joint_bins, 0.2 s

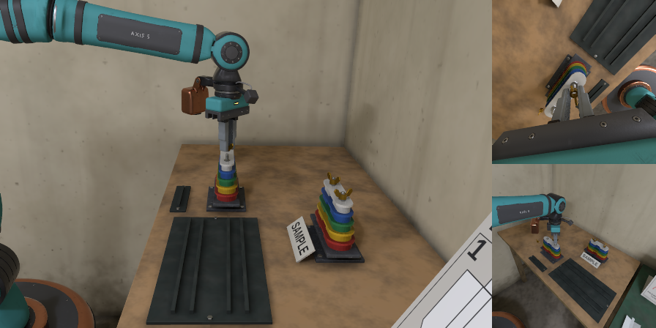R joints -19 1 99 0 81 -133, 629 200 164, 0 0 -100, -46 -89 0, 15. Camera 830 -779 465, -15 93 -33, 99 17 3

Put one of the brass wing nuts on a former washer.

128 128 129 128 127 128 16
